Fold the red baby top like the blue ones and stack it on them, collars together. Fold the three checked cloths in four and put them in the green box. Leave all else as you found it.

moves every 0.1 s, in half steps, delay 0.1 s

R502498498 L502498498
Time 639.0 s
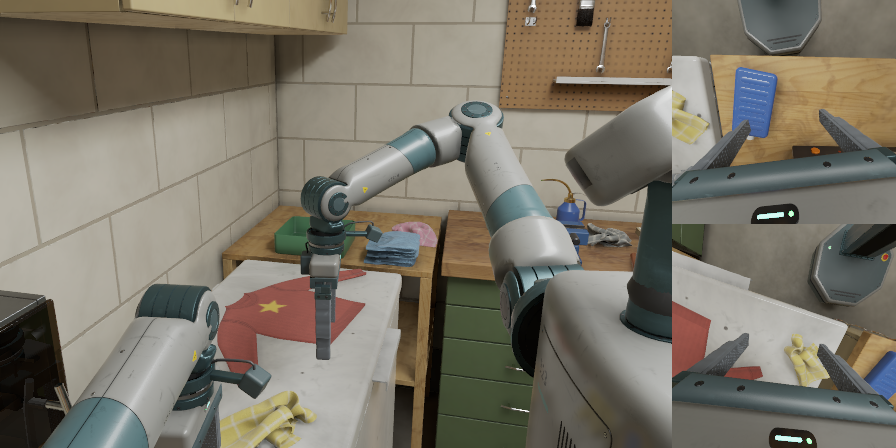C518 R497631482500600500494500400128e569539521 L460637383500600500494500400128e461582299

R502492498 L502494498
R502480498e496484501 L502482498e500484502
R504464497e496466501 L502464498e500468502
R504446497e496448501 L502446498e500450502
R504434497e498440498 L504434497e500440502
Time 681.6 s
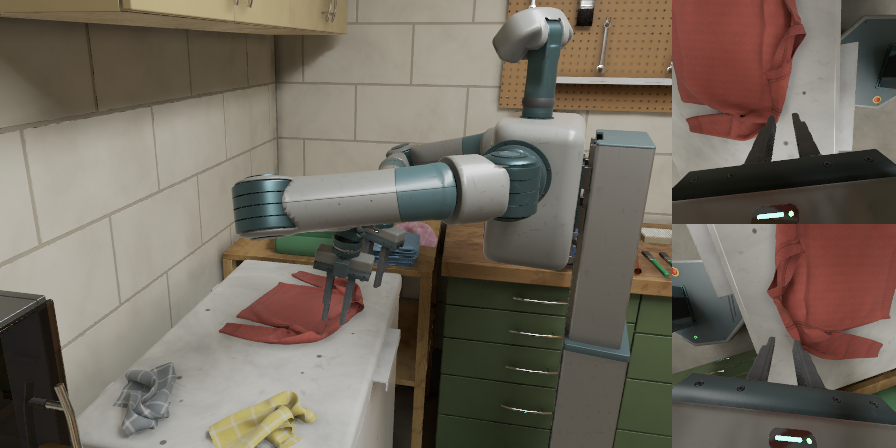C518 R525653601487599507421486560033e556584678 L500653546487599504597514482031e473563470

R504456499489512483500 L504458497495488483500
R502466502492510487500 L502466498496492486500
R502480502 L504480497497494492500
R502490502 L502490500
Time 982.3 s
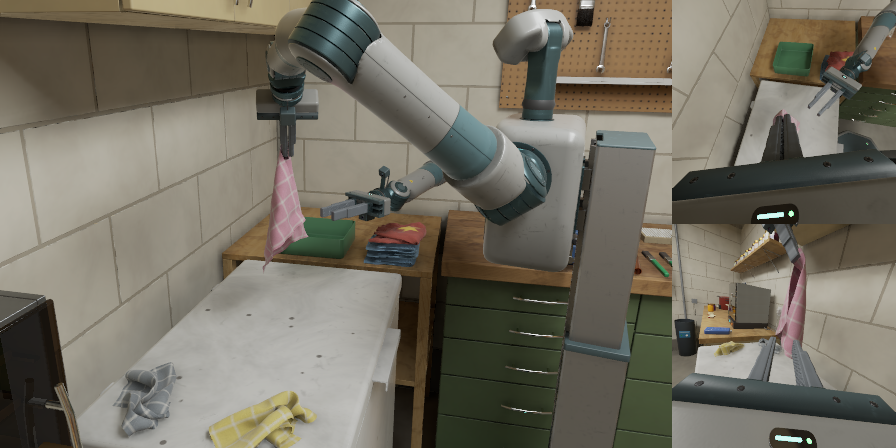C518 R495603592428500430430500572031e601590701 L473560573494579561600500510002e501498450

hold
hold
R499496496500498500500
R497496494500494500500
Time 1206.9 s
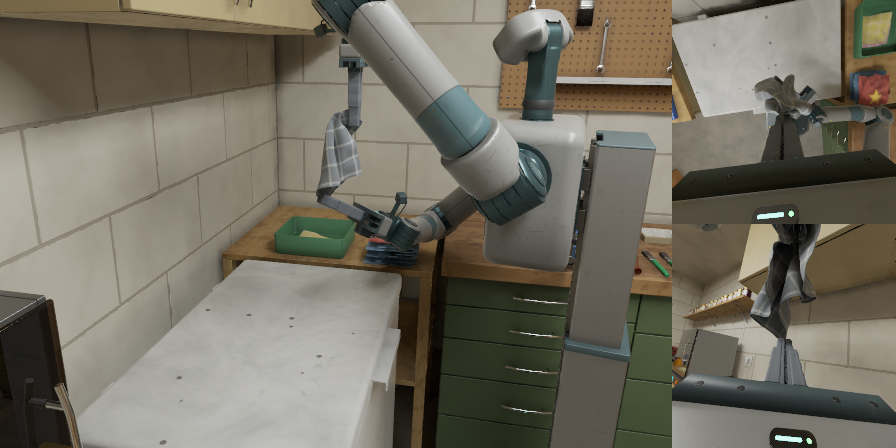C518 R492586570420454461456500590002e585630671 L511544570500600500524500597002e506480485

R515494516511492482500 L483506472506520497500
R517492518513490480500 L479508469506522499500
R517492518513490480500 L479510469506524499500
R515490520513490478500 L479510469506524499500
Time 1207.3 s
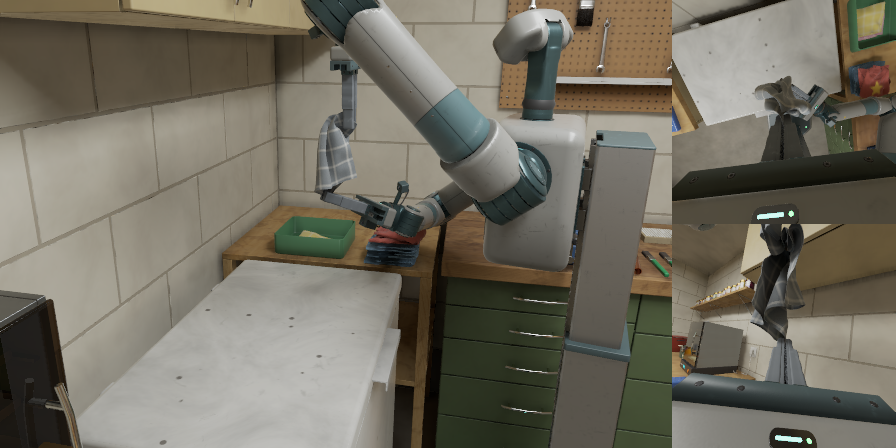C518 R494585573418464455452500588002e585621679 L508545566501600503534497594002e503484480

R513490518513490478500 L479512471506524499500
R511488519515490477500 L479512471506524499500
R509488517515490477500 L477514471506526501500
R506488515517492477500 L476514473507526505500
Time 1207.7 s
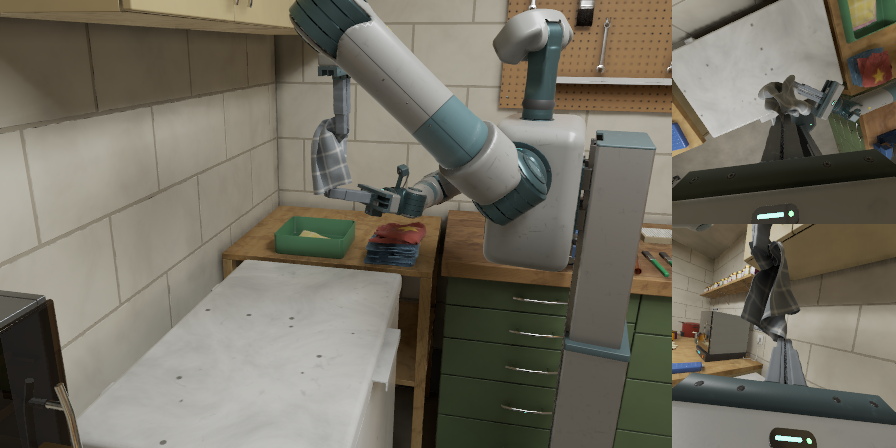C518 R496584576417479448447500585002e585605689 L504547562503600506547493588002e499489473

R506488513517490477500 L476516473507528509500
R504488515519490477500 L475518471508530513500
R504486515518490475500 L475520471508530513500
R504484515520490475500 L475520471508532515500
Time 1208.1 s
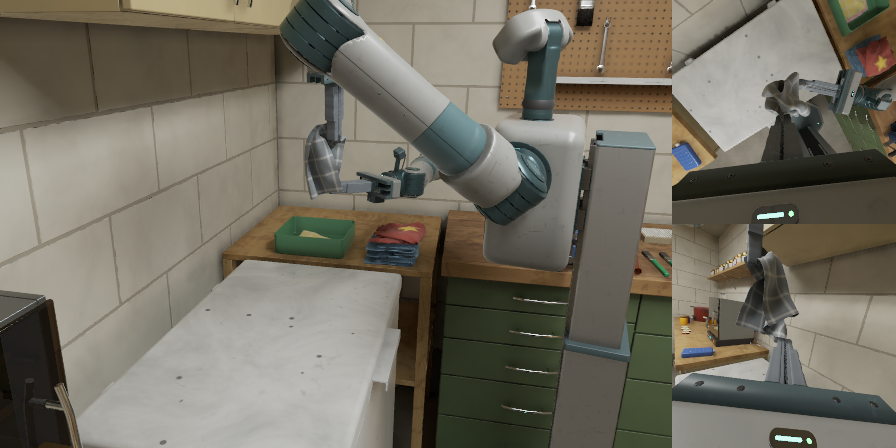C518 R497582579418495443443499582002e584587696 L500550557500599510561492579002e497495466

R504484514520490475500 L476522473506530515500
R502484514521490477500 L476524475506532515500
R502482512519490477500 L477526479506530515500
R504482512519492477500 L477528483508530515500
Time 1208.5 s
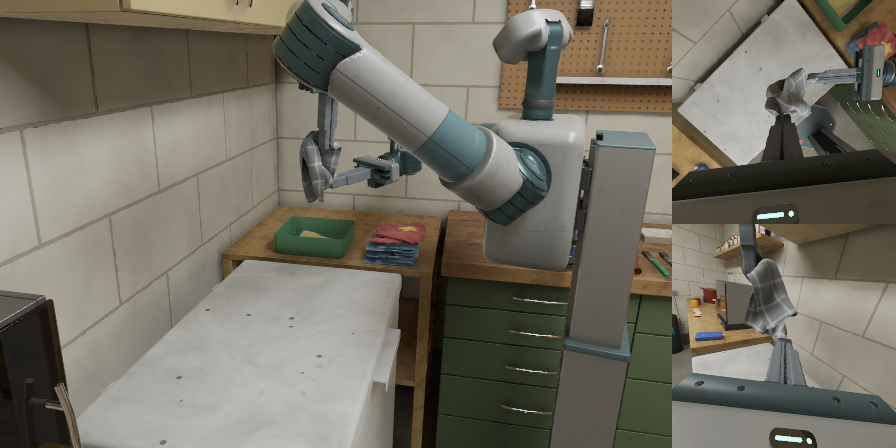C518 R497580582422513438438499578002e585564700 L495554553494599515575495566002e495501459

R504482510518492475500 L480528487508530515500e492534465
R503482508520492475500 L482528491508530513500e492536465
R503480506521490477500 L485530494510530511500e491540467
R503480504523490478500 L486534498513530508500e490548463
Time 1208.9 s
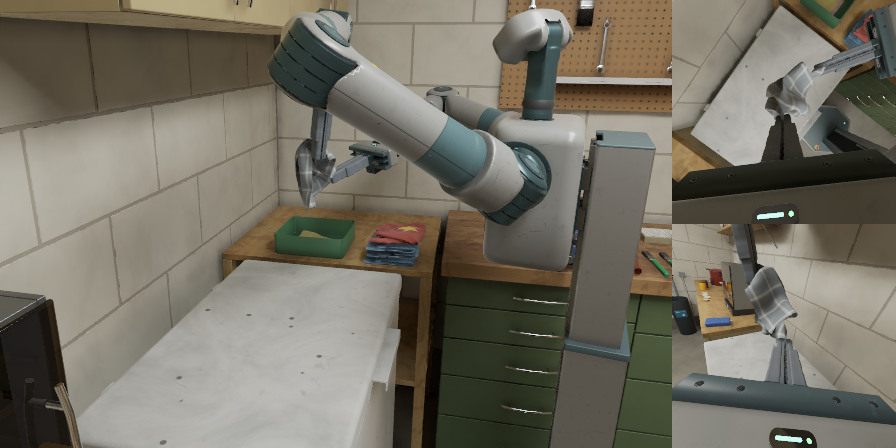C518 R497577584428529437434500575002e586540699 L491559551489597521586498552002e494506452

R503480504523492478500 L486536500515530506500
R501478504525492478500 L486540500517530505500
R501476504525492478500 L488540500517530505500
R500476502525492478500 L488542502517530505500
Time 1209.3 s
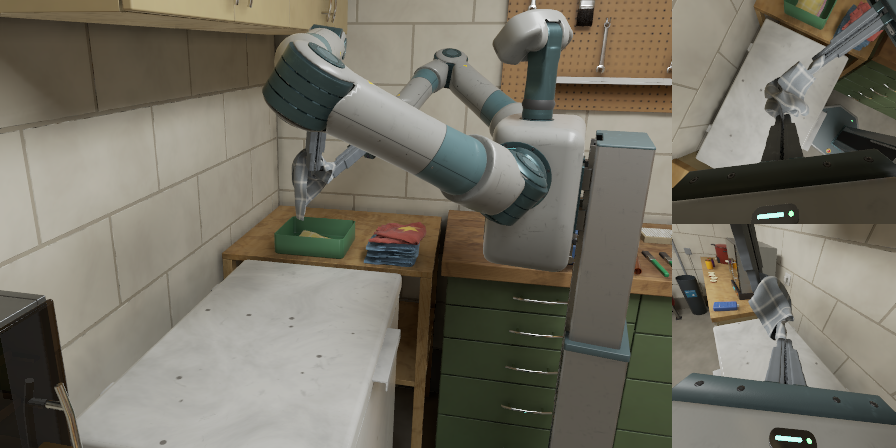C518 R497574585437546438430500571002e588511689 L488565551490595531593499535002e492515446

R500474502523492478500 L490542502517528503500
R501474504523494478500e510346332 L492542503515528504500
R501476504521494480500e507392363 L496538503515526504500
R501480504522494482500e501432401 L499534504515524504500
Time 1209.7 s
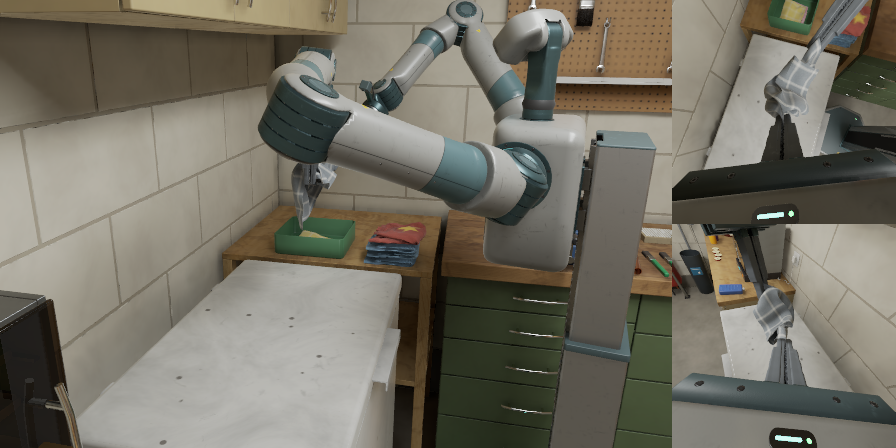C518 R497570585447561441426500567002e591480664 L486572551494591541598498519002e491525440

R503484506520494483500e497458430 L501532508515518504500
R501482508520494483500e494468436 L504534514517514503500
R503482508522494482500e494470436 L505538517518512501500
R503480504524494482500e492472434 L507540519520510501500
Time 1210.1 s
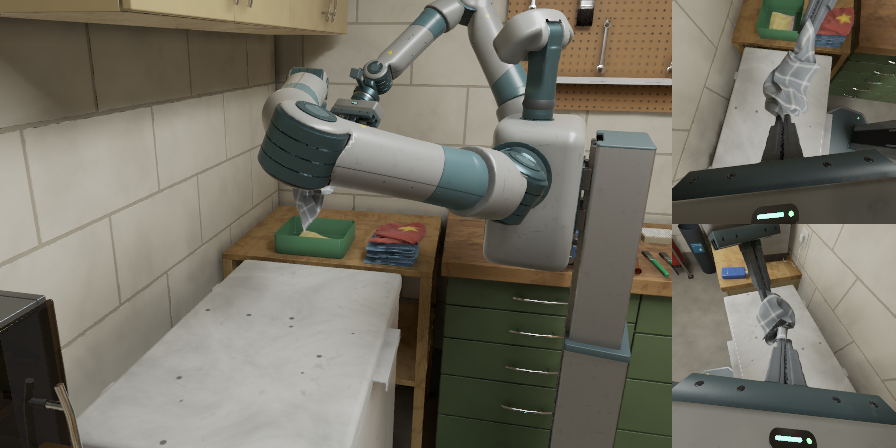C518 R497567585456573448424500565002e592470649 L485579552497587549600499507002e491532435

R502480502524494482500e488476435 L507538521520510501500
R502480502524494482500e484480436 L507534519520510501500
R503482504522494484500e481486442 L507528517520510501510
R503484504522494484500e478492451 L504520512520508501506
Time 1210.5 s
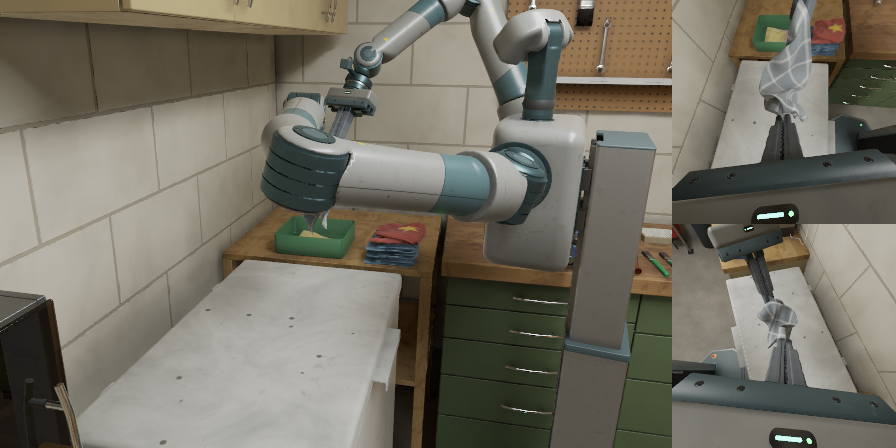C518 R497564586466583457421500562002e591465638 L486586555500581559600500501002e492540431

R503488504520494485500e474498462 L505514505520504501511
R503490504522494484500e470502466 L504508497518502501500
R503492504520496485500e467504473 L503506493518500499512
R502492502522496484500e466506475 L503504491518500499500
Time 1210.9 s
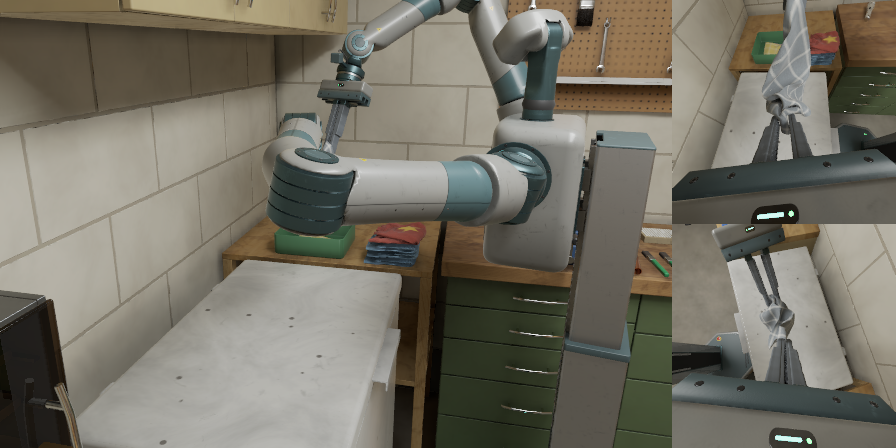C518 R496562586475591467419500559002e588464630 L486589556502573568600500497018e494546426

R502494502522496484500e464510477 L502506489522500499500
R500494502522496484500e462512476 L504508487524498500500
R501494504524498484500e459512472 L503512483526496500500
R501494504524498484500e457514472 L505514479529496502500
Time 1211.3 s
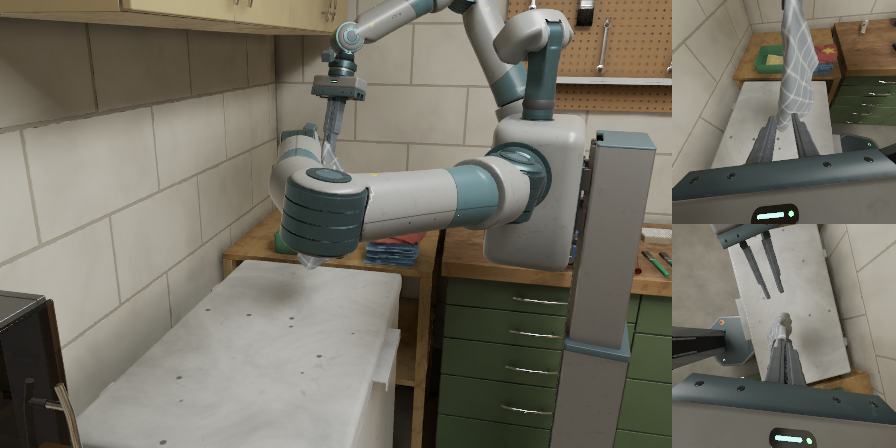C518 R496561587485596478418500557002e583465626 L486590554502565576600500497029e499551420

R503494504526498484500e455516471 L508516472531496501500
R503494504526498484500e453520473 L509520468530496499500
R503494504526500484500e449522474 L508520462530496499500
R500496502526500484500e447526474 L508522458530496499500
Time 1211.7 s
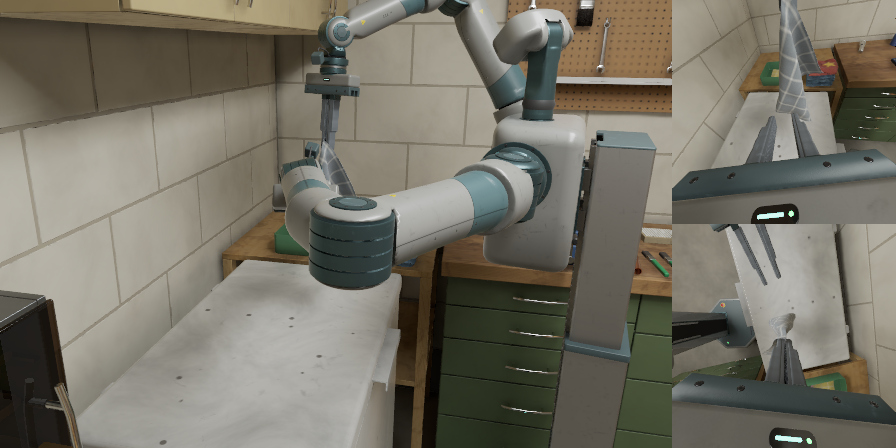C518 R496560587494600492417500556002e576467621 L487593550500551586600500500029e509558410

R501496504524500484500e448528476 L507522456531496501500
R501498504522498484500e450530479 L509522456528494500500
R503496504518498487500e455528483 L508520460524494500500
R503498504517498489500e462524488 L507518468518496501500
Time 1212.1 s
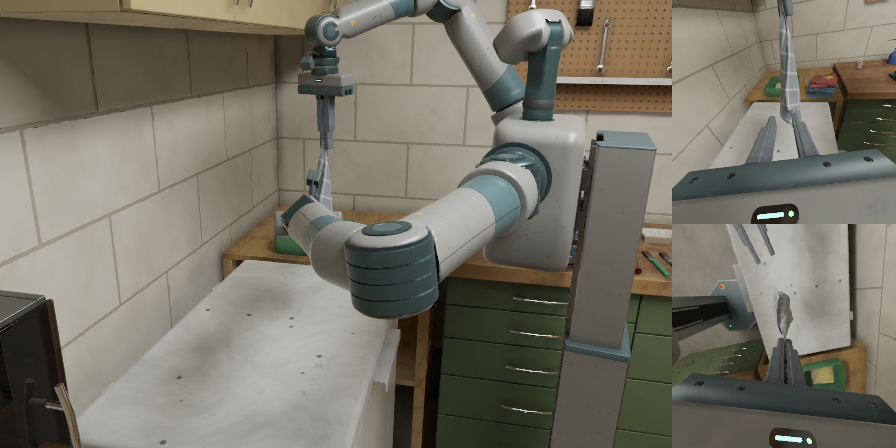C518 R495559587504600506417500556002e569471618 L488597542498535594600499502029e520562401

R503498504511500492500 L504512477512498502500
R502498502
hold
R504498501 L504498501
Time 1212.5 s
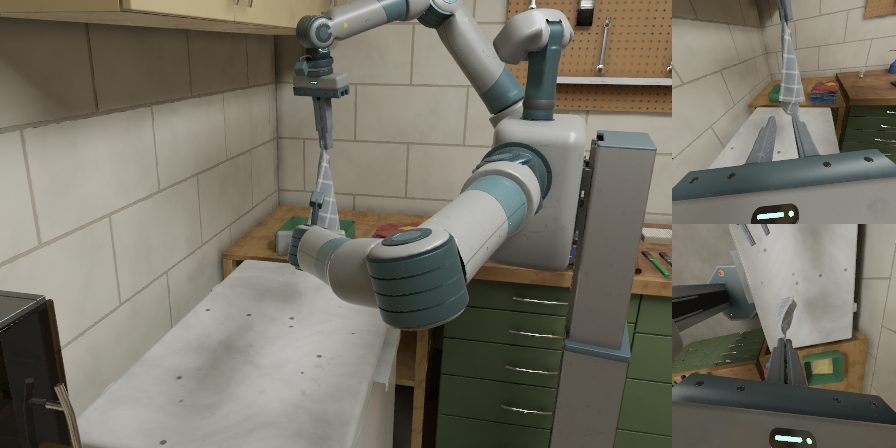C518 R495559587509599514417500556002e564474616 L488600538496526596600499504029e526563398

L504498501
hold
hold
hold
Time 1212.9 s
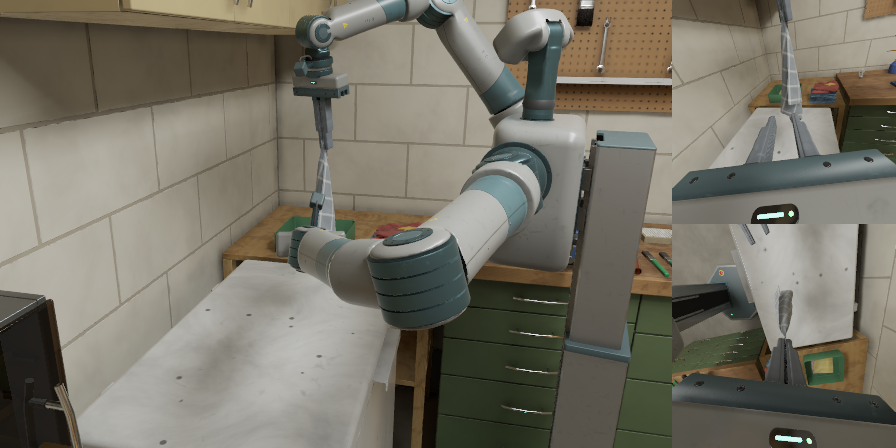C518 R495559587510599514417500556002e564474616 L488600537496526597600500504029e526563398

L503498504
R505498503 L505498505
hold
hold
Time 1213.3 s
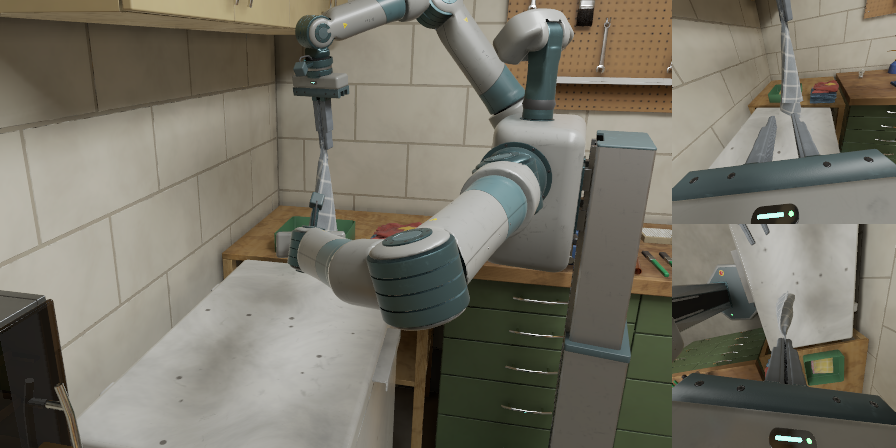C518 R495559587510599514417500556002e564474616 L488600538496526596600500504029e526563398

hold
hold
L502496502
hold
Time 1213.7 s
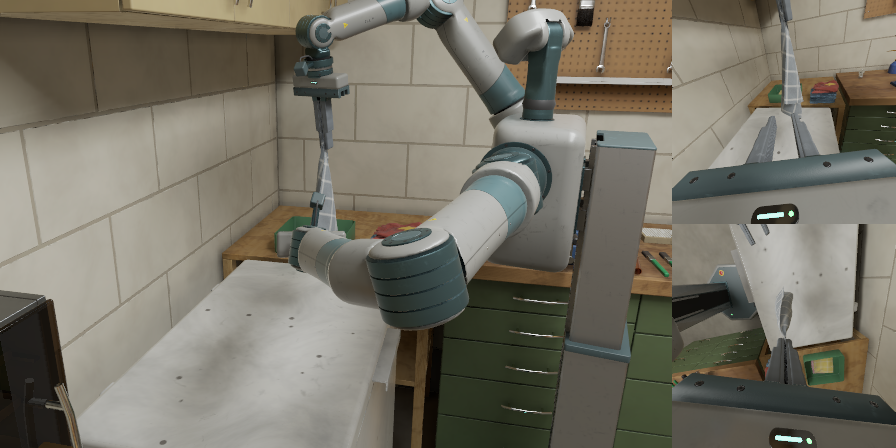C518 R495559588509599514417500556002e564474616 L488600538496526596600500504029e526563398

hold
hold
hold
hold
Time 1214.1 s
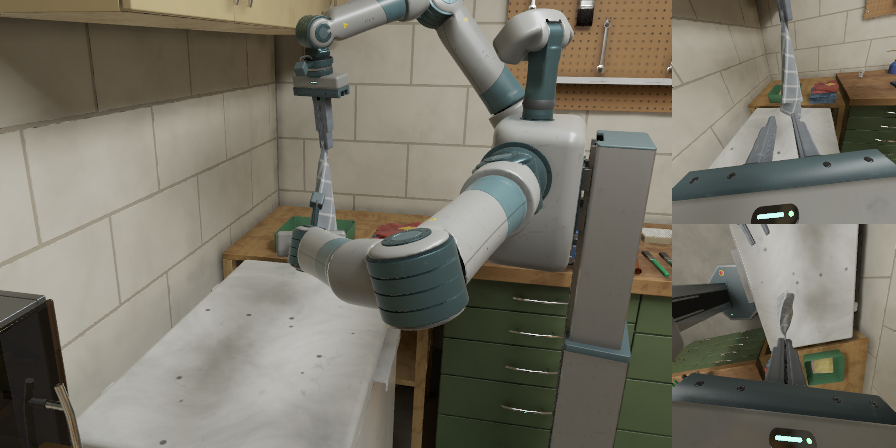C518 R495559588510599514417500556002e564474616 L488600538496526596600500504029e526563398

hold
hold
hold
hold
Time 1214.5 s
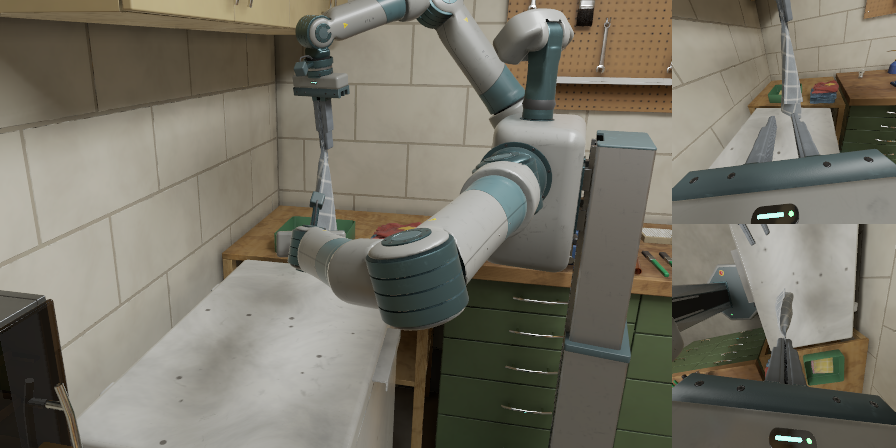C518 R495559588510599514417500556002e564474616 L488600538496526596600500504029e526563398

hold
hold
hold
hold
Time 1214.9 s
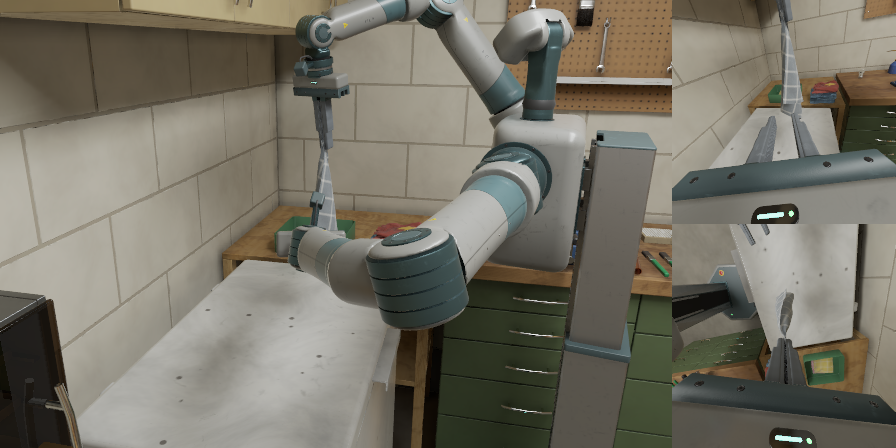C518 R495559588510599514417500556002e564474616 L488600538496526596600500504029e526563398

R503498504500494500500e491508507 L505498503502500500500
R503498504500488500500e487514518 L507498507
R501498506500478500500e483520531 L512500512502500498500
R497500507500472500500 L515500516501502496500
R495500507500466500500 L515500520503502493500
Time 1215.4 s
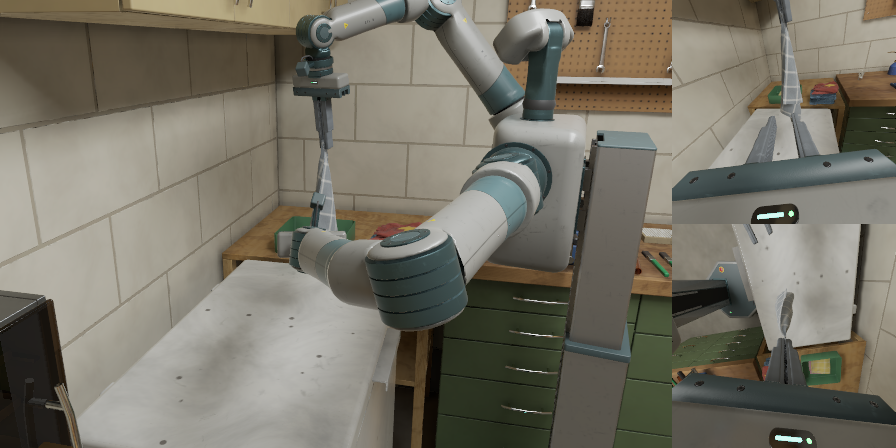C518 R495559588509599514414500551002e563475619 L489600539496525597600499504029e525563398

R495498507500462500500 L518500522505502493500
R497498505500460502500 L518502524505502495500
R497498507500460502500 L518502525505502495500
R497498507500460500500 L518502527505502495500
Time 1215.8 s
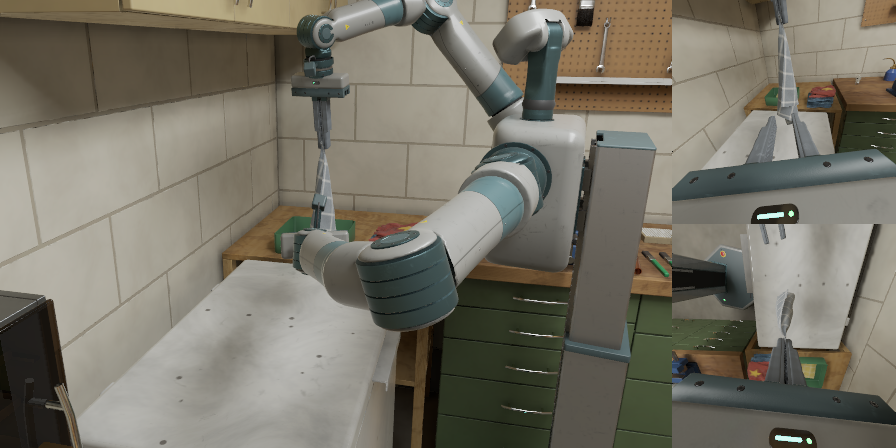C518 R494559589506599516405500532002e562477623 L491601542498523597600495503029e523564400

R495498509500458500500 L517500530503502493500
R495498507500458500500 L517502530503502493500
R495498507500458500500 L517502532503502493500
R495498507500462500500 L517502532505502493500
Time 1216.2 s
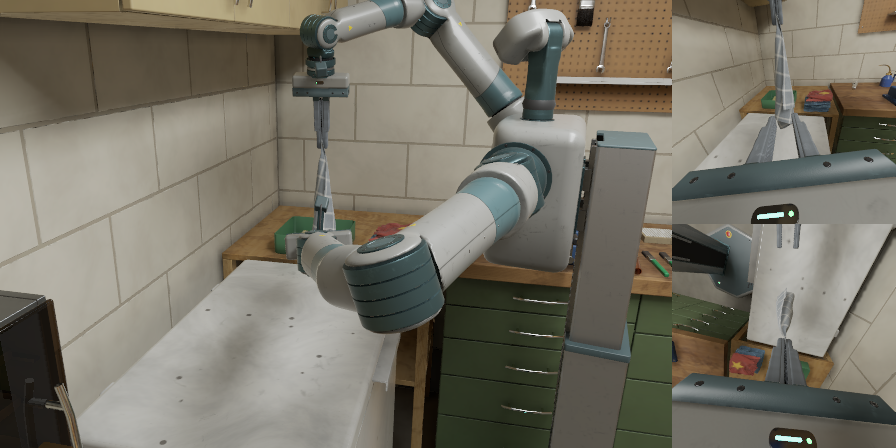C518 R493559590501599517400500508002e561478627 L494601547500521598600492501029e519566402

R497498507500464500500e494508513 L517502534505502495500
R495500509500466500500 L515504534505502493500
R495498507500466500500 L516504536503502493500
R495498507500468500500 L514504538503502493500
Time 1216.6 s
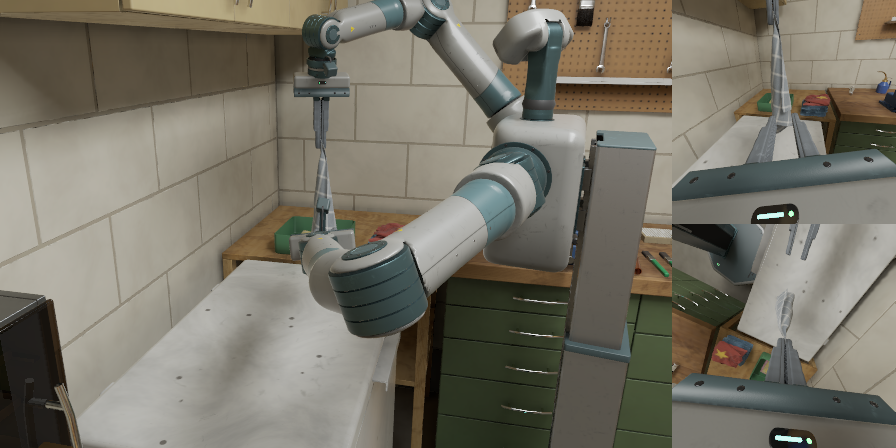C518 R491559591498599517401500486002e561480630 L496602552502518598599488500029e515570406

R495498507500468500500 L517504542503502493500
R497498509500468500500 L515504542503502493500
R497498507500468500500 L515504544503502493500
R497498507500470500500 L515504542503502493500
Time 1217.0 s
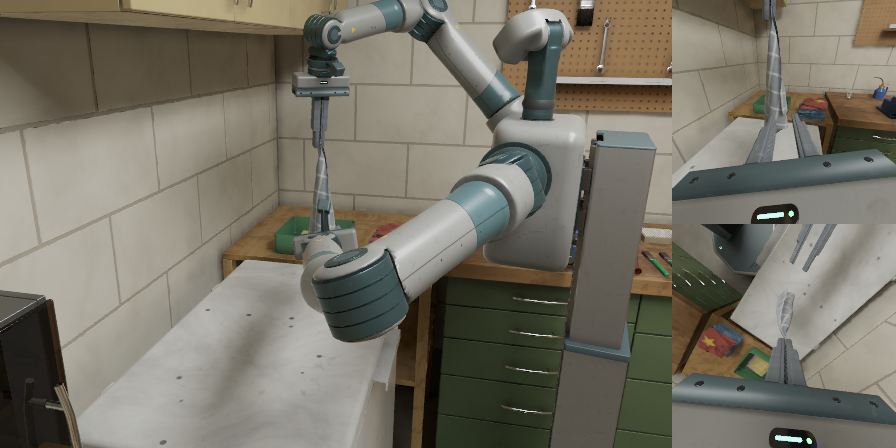C518 R490559592495599516406500467002e561481633 L498603558504516599599484498029e509574410

R497498507500472500500 L514504538503502493500
R499498506500478500500e497506509 L511504533
R501498504500484500500 L508502525502502498500
R501498504500490500500
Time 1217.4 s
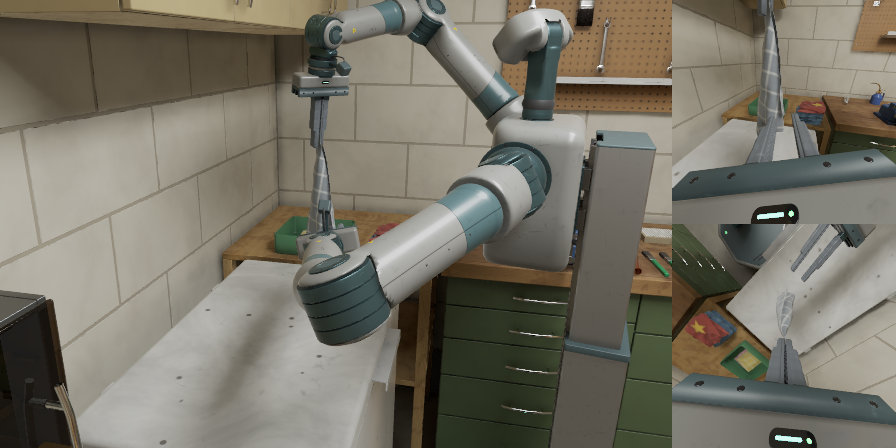C518 R489559593492599515412500452002e560483636 L500604565506514599598480497029e505578416

R502498502
L505498503500500500500
hold
hold
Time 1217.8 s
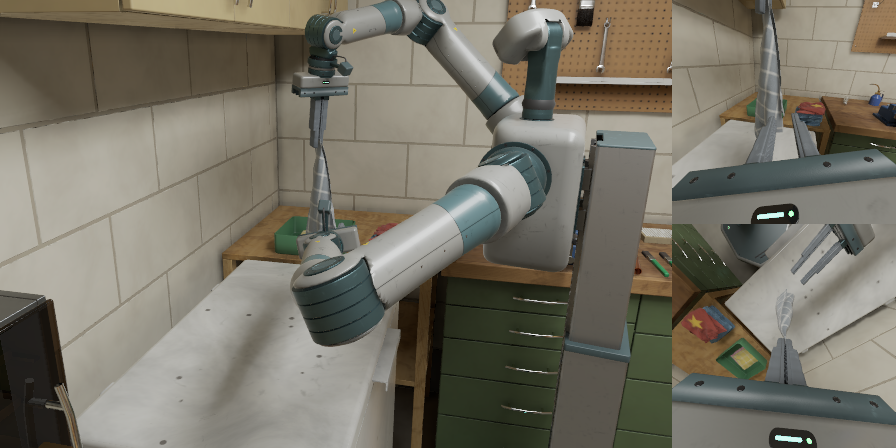C518 R489559593492599515414500448002e560483637 L500604567507514599598480496029e503579417

hold
hold
hold
hold
L503498504
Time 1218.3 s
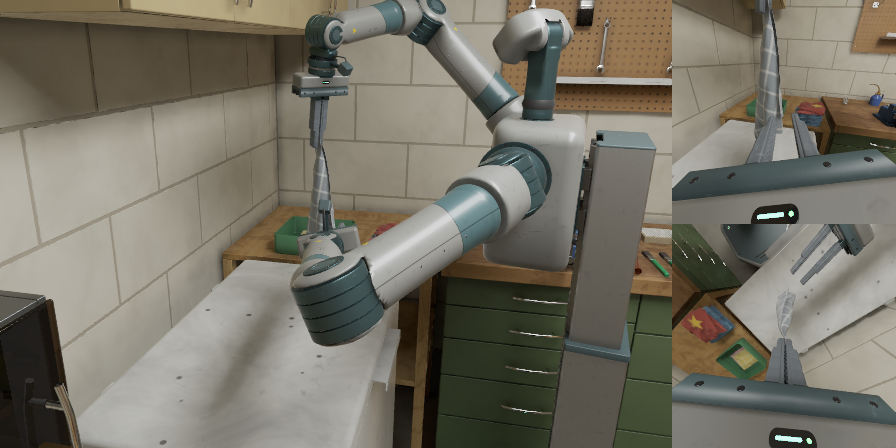C518 R489559593492599515414500448002e560483637 L500604567507514599598480496029e503579417

L503498508500500500496
L502498514
L503498518500500500492
L503498522
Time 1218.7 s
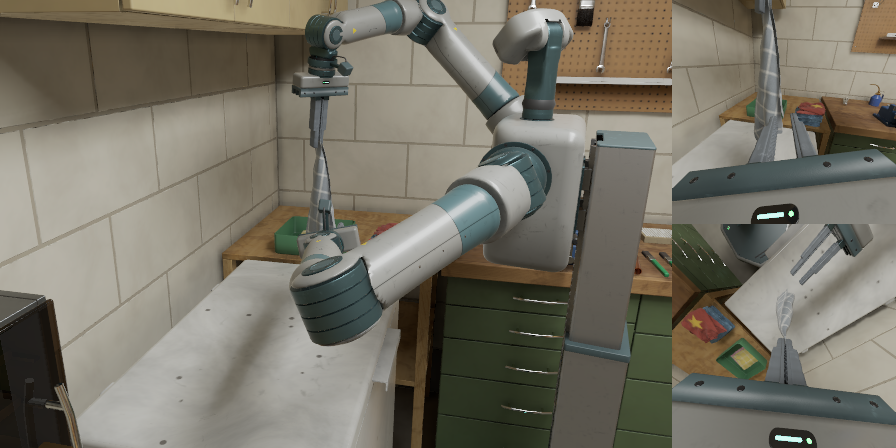C518 R489559593492599515414500448002e560483637 L500604568507513599598479496025e503580418

L506500523
L506498525
L504498526
L504498526
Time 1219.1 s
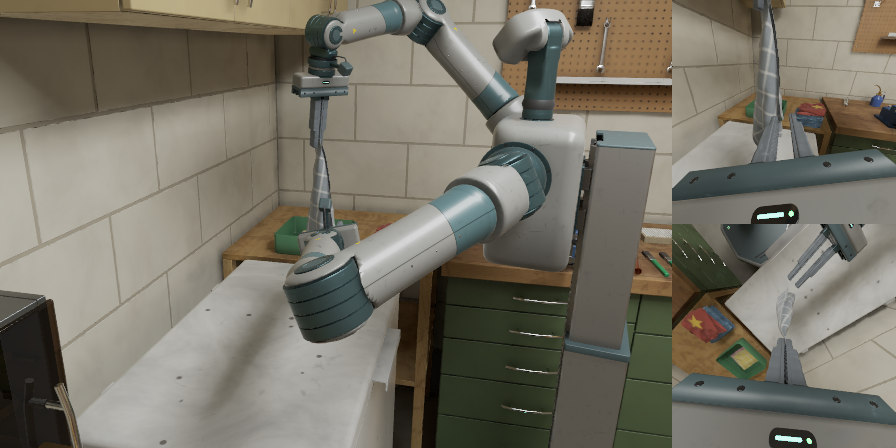C518 R489559593492599515414500448002e560483637 L501605572507513599598479496020e500580422

L506500525
L506500523
L503498522
L505498519
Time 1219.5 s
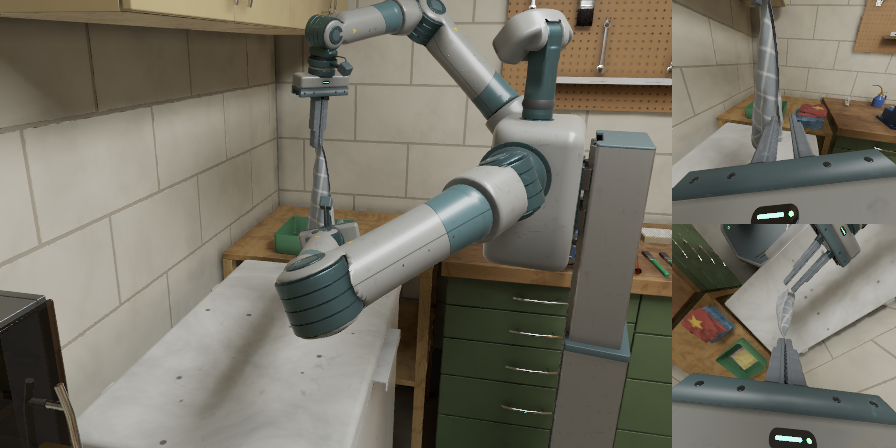C518 R489559593492599515414500448002e560483637 L501605576507513599598479496020e497581425

L505498519
L509500517
L511498517
L512498514
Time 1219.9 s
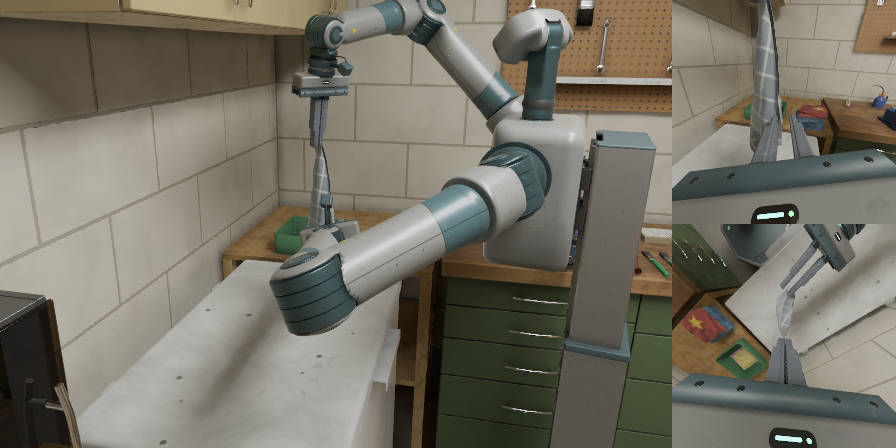C518 R489559593492599515414500448002e560483637 L501605579507513599598479496020e494582429

L512498510
L509498509
L509498507
hold
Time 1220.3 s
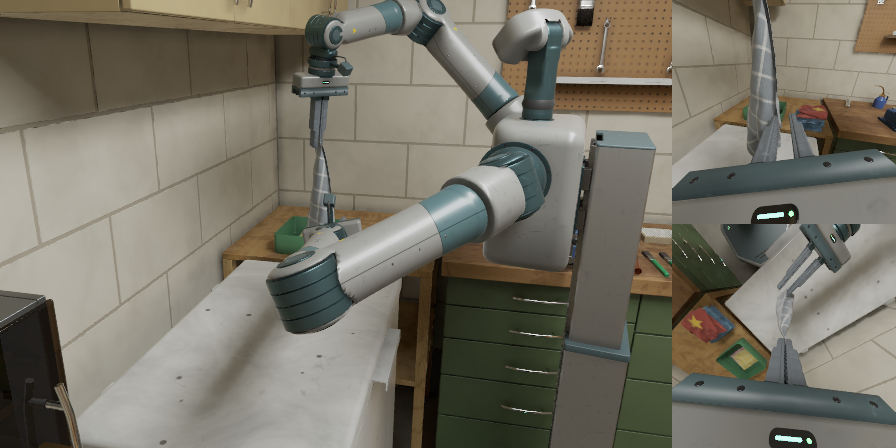C518 R489559593492599515414500448002e560483637 L503605581507513599598479496020e493582430

hold
hold
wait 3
L502500502500500500493
L500500502500500500488
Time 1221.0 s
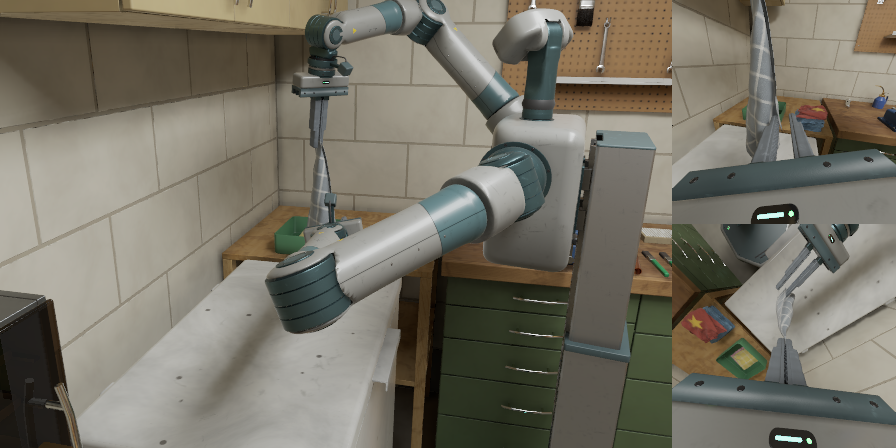C518 R489559593492599515414500448002e560483637 L503605581507513599598479496020e493582431

hold
L498498502500500500494
hold
L500498502
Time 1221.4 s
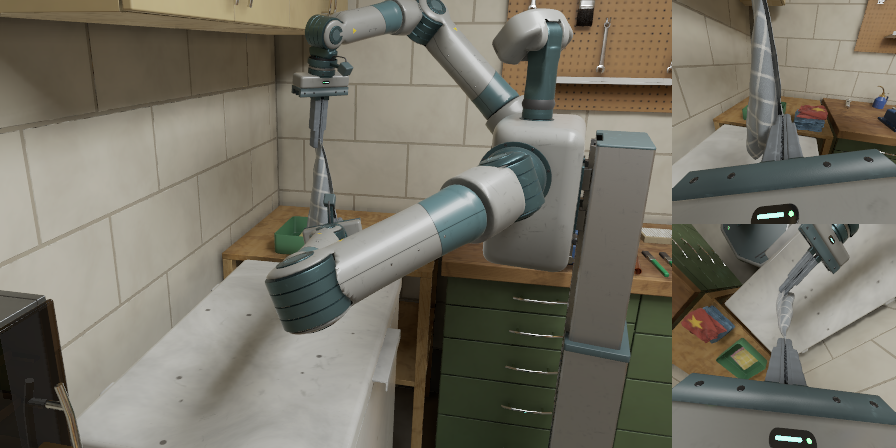C518 R489559593492599515414500448002e560483637 L502605581507513599598479496002e493583431

hold
L502500502
hold
hold
L502498502
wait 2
R504498501500502500500 L502498498498502502500
R507500503498504500500 L501496496494504503500
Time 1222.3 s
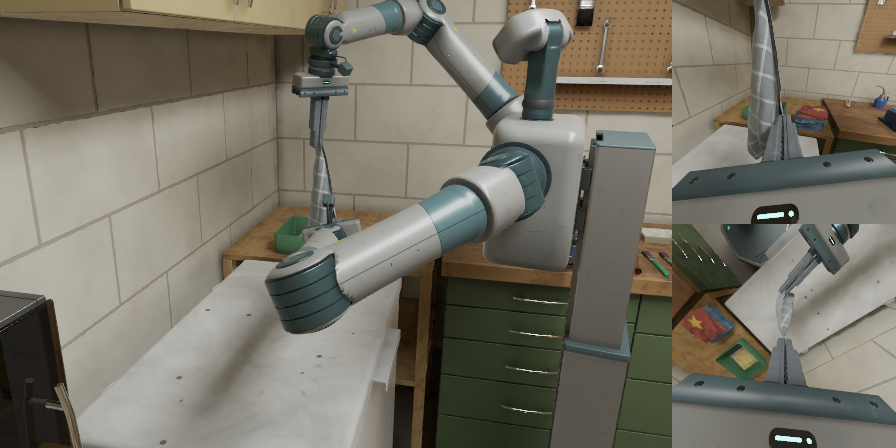C518 R489559593492599515414500448002e560483637 L502605581507513599598479496002e493583431

R509502503498510500500 L499496492493508505500
R509506507496512501500 L496494490489512508500
R511508508496516499500 L494496489487516508500
R513510508494518499500 L492494485485518510500
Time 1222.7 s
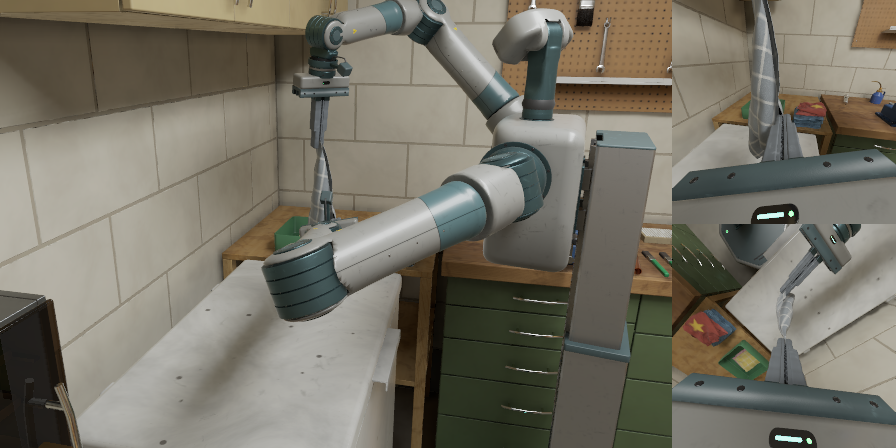C518 R489560593492599514412500452002e561483637 L502605580510517598598481493002e491577431

R516512510493518497500 L491494483485518510500
R516512510494518499500 L491492483485518510500
R516514512494518499500 L493492483483518511500
R516514512492520499500 L491492483483518511500
